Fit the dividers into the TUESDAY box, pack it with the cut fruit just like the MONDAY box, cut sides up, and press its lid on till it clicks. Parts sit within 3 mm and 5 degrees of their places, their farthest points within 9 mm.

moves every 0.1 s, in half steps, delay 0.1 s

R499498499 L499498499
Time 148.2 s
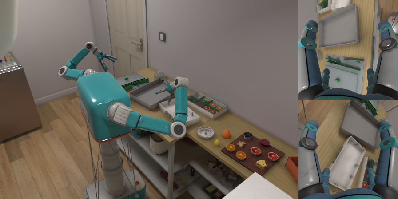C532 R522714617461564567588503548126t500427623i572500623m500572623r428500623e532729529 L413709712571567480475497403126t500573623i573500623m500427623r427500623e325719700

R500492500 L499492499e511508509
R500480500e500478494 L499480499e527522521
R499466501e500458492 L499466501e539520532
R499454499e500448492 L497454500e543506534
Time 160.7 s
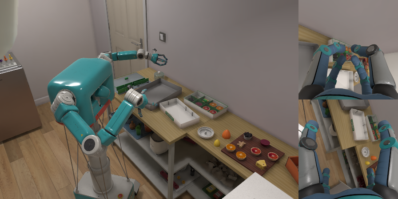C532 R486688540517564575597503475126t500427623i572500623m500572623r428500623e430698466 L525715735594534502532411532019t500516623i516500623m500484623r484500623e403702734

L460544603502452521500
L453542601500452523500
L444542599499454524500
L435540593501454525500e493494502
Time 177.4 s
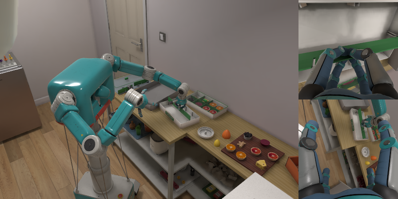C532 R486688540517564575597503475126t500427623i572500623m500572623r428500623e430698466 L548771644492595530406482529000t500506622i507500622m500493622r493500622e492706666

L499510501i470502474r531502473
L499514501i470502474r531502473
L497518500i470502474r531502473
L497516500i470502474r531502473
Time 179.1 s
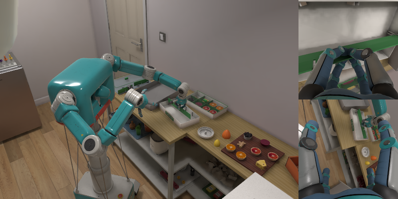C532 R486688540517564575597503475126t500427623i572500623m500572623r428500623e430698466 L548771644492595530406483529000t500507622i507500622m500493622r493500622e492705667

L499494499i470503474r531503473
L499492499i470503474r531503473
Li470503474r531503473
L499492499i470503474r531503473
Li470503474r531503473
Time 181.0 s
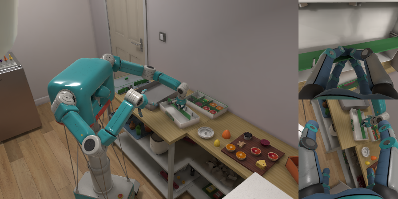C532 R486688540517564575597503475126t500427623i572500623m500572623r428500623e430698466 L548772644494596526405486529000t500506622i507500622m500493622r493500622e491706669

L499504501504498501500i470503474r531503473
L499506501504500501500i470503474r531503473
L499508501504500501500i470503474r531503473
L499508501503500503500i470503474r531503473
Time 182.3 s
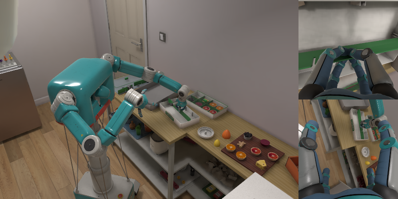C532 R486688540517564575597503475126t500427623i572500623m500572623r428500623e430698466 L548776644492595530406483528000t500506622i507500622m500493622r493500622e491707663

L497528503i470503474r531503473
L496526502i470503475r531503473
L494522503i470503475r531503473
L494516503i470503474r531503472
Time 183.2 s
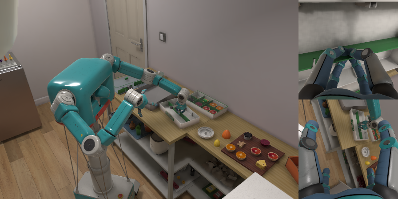C532 R486688540517564575597503475126t500427623i572500623m500572623r428500623e430698466 L548782644492595530406483528000t500506622i507500622m500493622r493500622e491709659

L496516502i470503475r531503472
L496514502i470503475r531503472
L496504502t500478483i470500474m500531472r531500473
L496500502t500488493i483500489m500518489r518500489
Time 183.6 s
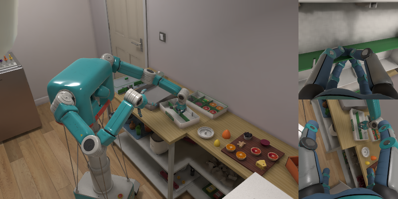C532 R486688540517564575597503475126t500427623i572500623m500572623r428500623e430698466 L548782644492595530406483528000t500506622i507500622m500493622r493500622e491709659

Lt500499500i499500500m500501500r501500500
Lt500501500i501500500m500499500r499500500
Lt500503500i503500500m500498500r497500500
Lt500504499i504500500m500497499r497500499
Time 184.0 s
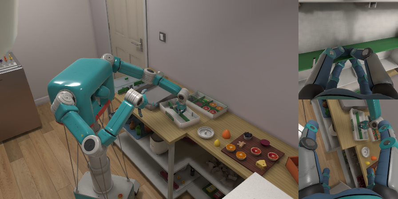C532 R486688540517564575597503475126t500427623i572500623m500572623r428500623e430698466 L548782644492595531406483528004t500508622i507500622m500491623r491500622e491709660

Lr497500500
Lt500504500i505500501m500496500r496500500
Lt500503501i506500502r496500501
L497486500t500501501i506500502
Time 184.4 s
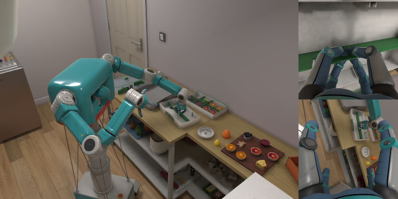C532 R486688540517564575597503475126t500427623i572500623m500572623r428500623e430698466 L548782644492595531406483528010t500512622i508500620m500488622r488500622e491709660

L496460499i507500502m500499500r499500500
L497436500499496499500i503500501
L494426503498490496500i500500501e502482544
L489432512500476489500t500504500i502500501m500497501r497500501
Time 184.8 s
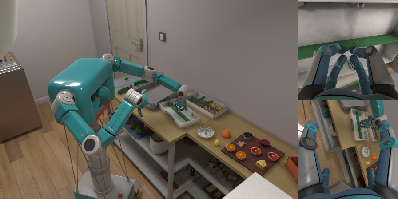C532 R486688540517564575597503475126t500427623i572500623m500572623r428500623e430698466 L548771644492595530405484525012t500512623i514500622m500487622r487500622e491705667

L481450526502458480500
L477468533502444474500r497500501
L475484534501440473500i502500500m500498500
L475492534499440475500
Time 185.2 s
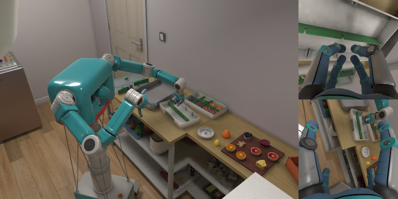C532 R486688540517564575597503475126t500427623i572500623m500572623r428500623e430698466 L544764650497596529400499494018t500516623i516500623m500484623r484500623e489705678

L475494534498440473500
L475494534498440473500e470518549
L474496536497440475500e468520545
L474496536495440473500e468516545
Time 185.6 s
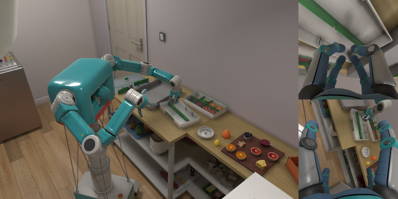C532 R486688540517564575597503475126t500427623i572500623m500572623r428500623e430698466 L539763657502596528414517451020t500516623i517500623m500483623r484500623e484708689

L475494534495440473500e467514543
L475494534494440475500
L477494536494440475500
L477496533491440475500
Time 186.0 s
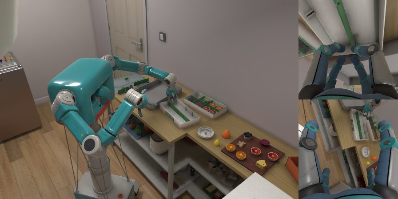C532 R486688540517564575597503475126t500427623i572500623m500572623r428500623e430698466 L534763666509596527454528415020t500516623i517500623m500483623r484500623e474711701

L477496533491440475500
L475496534491442475500e458518532
L475494534490442476500e457520531
L475494534488440475500
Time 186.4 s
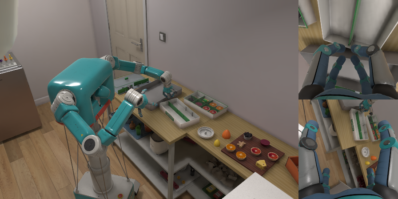C532 R486688540517564575597503475126t500427623i572500623m500572623r428500623e430698466 L529762673515596525501525403020t500516623i517500623m500483623r484500623e466715708

L475496534488440475500
L474496536487442476500e460494536
L475496537484442476500e460490536
L475494537484440476500e455502529
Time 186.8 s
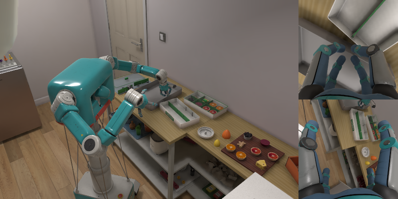C532 R486688540517564575597503475126t500427623i572500623m500572623r428500623e430698466 L524762681521595523547511412020t500516623i517500623m500483623r484500623e457714716

L472496537483440478500e451514522
L471496539483442478500e447516521
L470496540483442478500e445516520
L471496542481442479500e444518515
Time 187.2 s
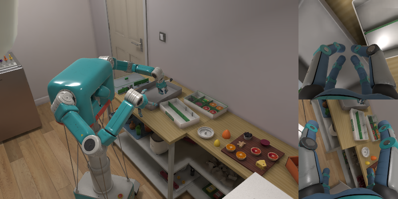C532 R486688540517564575597503475126t500427623i572500623m500572623r428500623e430698466 L519761690527594522581491441020t500516623i517500623m500483623r484500623e445717720

L471496544480442481500e442520511
L470496546480442481500e439522508
L467498549480442481500e438524504
L466498550480442481500
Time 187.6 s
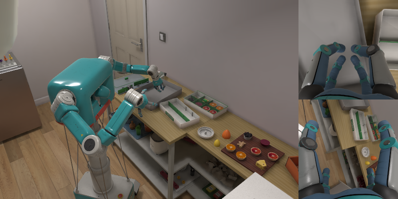C532 R486688540517564575597503475126t500427623i572500623m500572623r428500623e430698466 L512761700530593520595472484020t500516623i517500623m500483623r484500623e432722722

L464496554478442482500
L462496557477442484500
L459498560476442485500
L455500567476442485500
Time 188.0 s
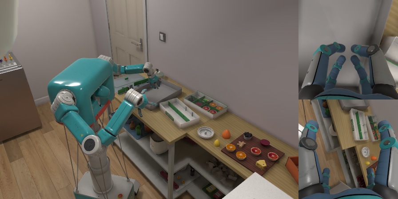C532 R486688540517564575597503475126t500427623i572500623m500572623r428500623e430698466 L505761711533593519589463526020t500516623i517500623m500483623r484500623e422726722

L451500577476442488500
L445500586476442491500e446520481
L440500595476444493500
L436502602480450498500
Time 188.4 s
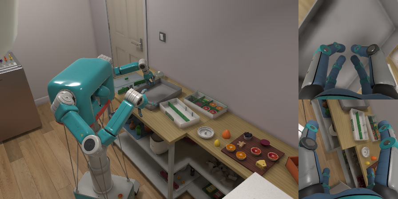C532 R486688540517564575597503475126t500427623i572500623m500572623r428500623e430698466 L493762731532593515561467572020t500516623i517500623m500483623r484500623e406731718

L434502606483460503500
L449502582489472506500
L475498537
L495498509500498500500
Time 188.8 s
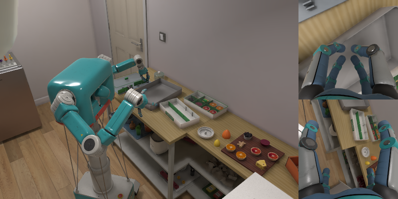C532 R486688540517564575597503475126t500427623i572500623m500572623r428500623e430698466 L482763748527595513545475586020t500516623i517500623m500483623r484500623e401728719

hold
hold
hold
hold
L501496499
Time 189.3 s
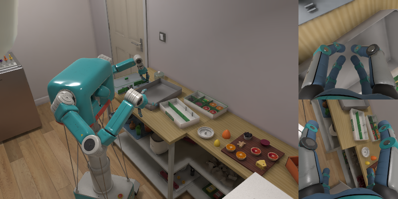C532 R486688540517564575597503475126t500427623i572500623m500572623r428500623e430698466 L482763748527595513545475586020t500516623i517500623m500483623r484500623e401729719

L501498499
hold
hold
hold
L471500544494486503500
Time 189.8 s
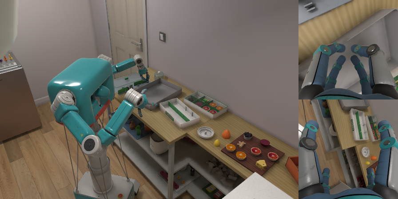C532 R486688540517564575597503475126t500427623i572500623m500572623r428500623e430698466 L483763747527595513545475585020t500516623i517500623m500483623r484500623e402729719

L445502589490472507500
L434502603489468509500
L438504596490470507500e503482514
L455510570493478504500
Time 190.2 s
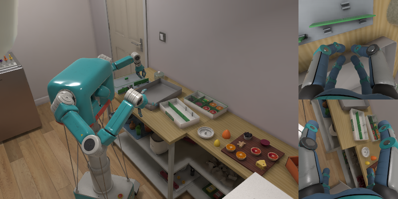C532 R486688540517564575597503475126t500427623i572500623m500572623r428500623e430698466 L470764767519598511527484595020t500516623i517500623m500483623r484500623e401724722

L474514542497486503500
L488510519
hold
L499498501500500500500
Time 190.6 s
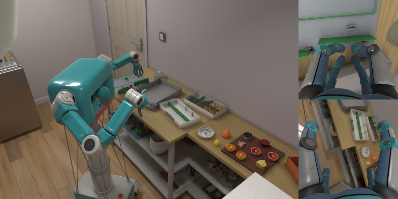C532 R486688540517564575597503475126t500427623i572500623m500572623r428500623e430698466 L466766773518598510521486597020t500516623i517500623m500483623r484500623e402724723

hold
hold
L504518501
L509538503
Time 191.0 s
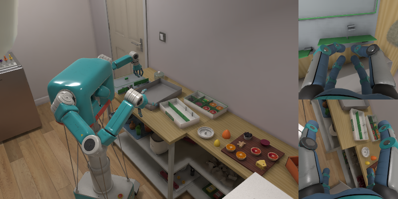C532 R486688540517564575597503475126t500427623i572500623m500572623r428500623e430698466 L467768773518598510521486597020t500516623i517500623m500483623r484500623e402724723

L510548504
L509544505499500501500
L506538506
L504530504
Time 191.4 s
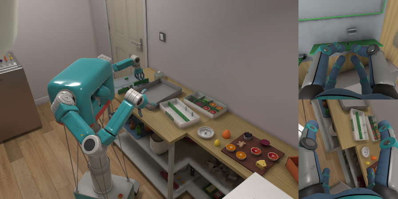C532 R486688540517564575597503475126t500427623i572500623m500572623r428500623e430698466 L469778774517598509521487597020t500516623i517500623m500483623r484500623e406726722

L503526503
L503522503
L501512501
hold
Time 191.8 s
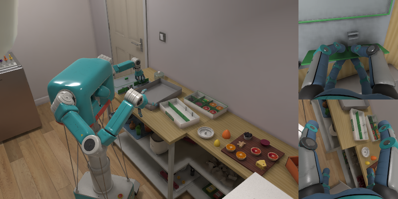C532 R486688540517564575597503475126t500427623i572500623m500572623r428500623e430698466 L470783774517598509521487597020t500516623i517500623m500483623r484500623e408727721

hold
Lt500496500i495500500m500504500r505500500
L500498500
Lt500496500i495500500m500505500r505500500
Lt500496500i495500500m500505500r505500500
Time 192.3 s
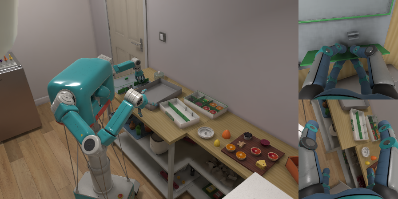C532 R486688540517564575597503475126t500427623i572500623m500572623r428500623e430698466 L470783774517598509521487597013t500513623i513500623m500487623r488500623e408727721

Lt500496500i495500500m500505500r505500500
Lt500496500i495500500m500505500r505500500
Lt500501501m500505500r501500500
Lt500495497i491500495m500508495r509500495
Lt500485490i478500485m500521485r522500484
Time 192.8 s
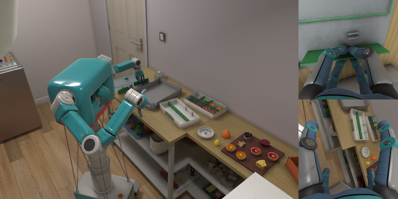C532 R486688540517564575597503475126t500427623i572500623m500572623r428500623e430698466 L470783774517598509521487597007t500511624i510500624m500491624r490500624e408727721

Lt500477483i469500473m500530474r532500473
Lt500478483i468500472m500531473r532500472
L500494500t500479485
L500490500r531500473
